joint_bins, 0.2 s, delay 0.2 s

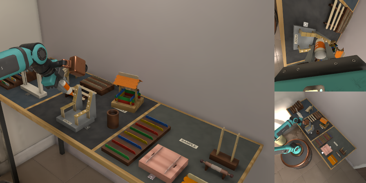R joints -25 -34 130 -13 51 83, 417 124 164, 57 7 -82, 64 59 50, 31. Camera -119 -835 735, 63 61 -48, 71 -70 4

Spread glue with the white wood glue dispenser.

126 126 128 127 130 129 63
